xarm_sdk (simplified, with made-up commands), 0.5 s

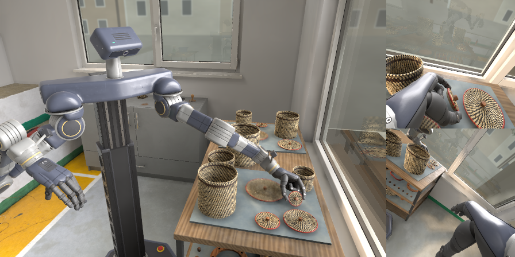R 360 -278 262, 2 3 -100, 71 70 3, 96, tips 15 -12 123, 21 106 124, 4 106 125, -13 107 122, -28 104 102. L 549 555 47, 68 -33 -65, -43 -90 0, 39, tips 16 -10 124, 15 -83 126, 6 -45 63, -10 -43 56, -22 -41 51. Base. Camera 1103 -286 752, -79 48 -39, 53 85 -1
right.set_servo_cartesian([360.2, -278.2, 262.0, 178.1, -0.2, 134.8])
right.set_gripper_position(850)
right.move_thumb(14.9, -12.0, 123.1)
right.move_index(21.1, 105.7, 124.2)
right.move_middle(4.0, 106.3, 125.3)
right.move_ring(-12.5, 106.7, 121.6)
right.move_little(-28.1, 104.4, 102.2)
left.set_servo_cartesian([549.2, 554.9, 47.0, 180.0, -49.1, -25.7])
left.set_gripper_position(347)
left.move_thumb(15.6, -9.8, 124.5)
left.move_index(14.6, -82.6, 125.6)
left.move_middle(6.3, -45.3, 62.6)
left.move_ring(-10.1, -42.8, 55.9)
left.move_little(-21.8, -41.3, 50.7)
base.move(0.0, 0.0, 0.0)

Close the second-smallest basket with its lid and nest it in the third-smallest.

right.set_servo_cartesian([360.1, -278.1, 262.0, 178.1, -0.2, 134.8])
left.set_servo_cartesian([548.9, 554.6, 38.3, 180.0, -49.0, -25.6])
left.set_gripper_position(213)
left.move_thumb(16.4, -16.2, 124.5)
left.move_index(15.4, -75.1, 125.5)
left.move_middle(6.3, -44.8, 64.1)
left.move_ring(-10.0, -42.8, 57.3)
left.move_little(-21.8, -41.3, 51.7)
